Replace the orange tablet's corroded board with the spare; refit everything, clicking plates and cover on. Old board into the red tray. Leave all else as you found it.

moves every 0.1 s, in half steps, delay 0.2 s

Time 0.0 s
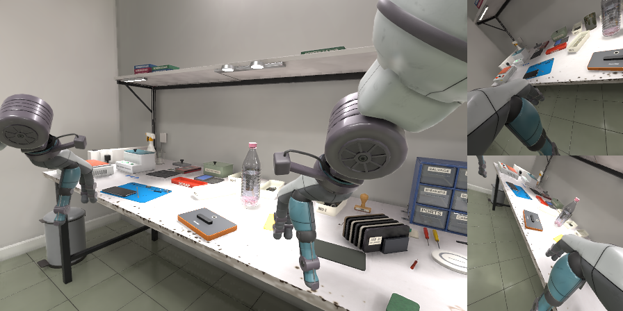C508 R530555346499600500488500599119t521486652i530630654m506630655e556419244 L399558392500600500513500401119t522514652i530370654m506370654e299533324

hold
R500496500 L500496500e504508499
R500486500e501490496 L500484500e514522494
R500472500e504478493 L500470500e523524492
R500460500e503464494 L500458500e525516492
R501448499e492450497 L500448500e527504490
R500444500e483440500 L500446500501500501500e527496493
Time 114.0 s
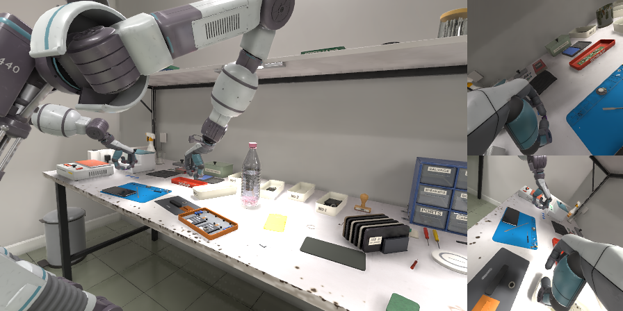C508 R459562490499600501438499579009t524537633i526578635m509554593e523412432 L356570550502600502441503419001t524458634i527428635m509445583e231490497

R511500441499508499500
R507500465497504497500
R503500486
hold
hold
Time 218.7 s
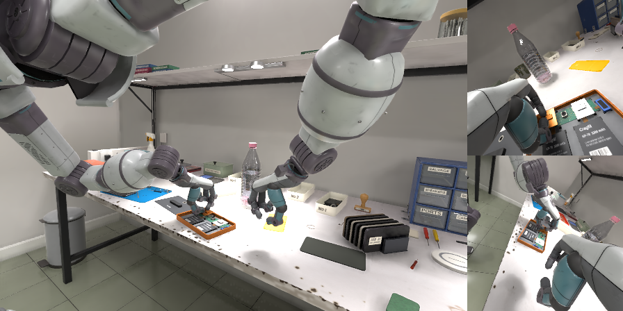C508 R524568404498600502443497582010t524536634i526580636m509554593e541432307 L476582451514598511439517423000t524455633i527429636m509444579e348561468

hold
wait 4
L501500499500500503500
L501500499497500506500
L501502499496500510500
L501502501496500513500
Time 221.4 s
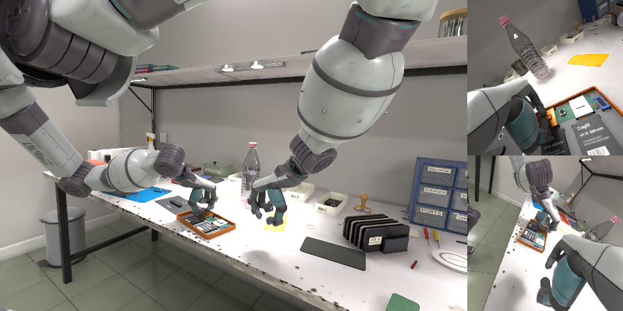C508 R524568404498600502443498582010t524536634i526580636m509554593e541432307 L475584451506600508439510421000t524455633i527429636m509444579e353562467

hold
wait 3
L500496500500498500500
L497496500
L497498500500498500500
L497502503500498500500
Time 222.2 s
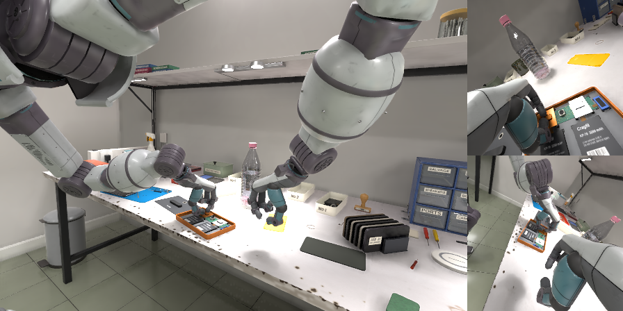C508 R524568404498600502443498582010t524536634i526580636m509554593e541432307 L475583451506600508440510421000t523455633i527429636m509444579e353562467

L499502501
hold
hold
Lt501494496
hold
hold
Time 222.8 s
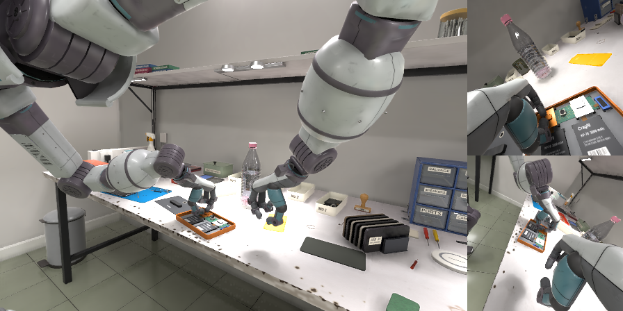C508 R524568404498600502443498582010t524536634i526580636m509554593e541432307 L475584451506600508441510420000t523455633i527429636m509444579e352562467

hold
hold
L501498499
L501498499500502500500
L501500499500504500500
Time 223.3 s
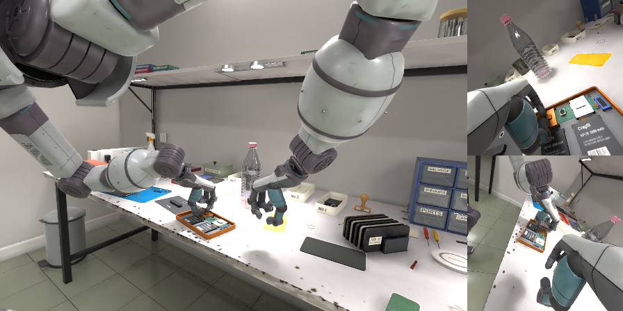C508 R524568404498600502443498582010t524536634i526580636m509554593e541432307 L475584451506600508441510420000t523455633i527429636m509444579e352562467

L500502500500506500500
L500502500
hold
hold
hold
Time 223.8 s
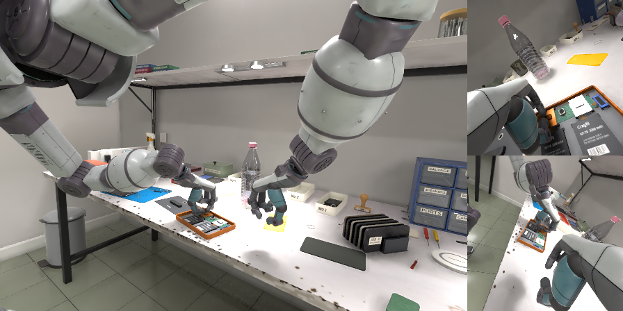C508 R524568404498600502443498582010t524536634i526580636m509554593e541432307 L475584451506600508438510422000t523455633i527429636m509444579e352562467

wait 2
L500500500501500496500e494496503
L500500500503500492500
L500502500
L500506500500500494500
L500504500
hold
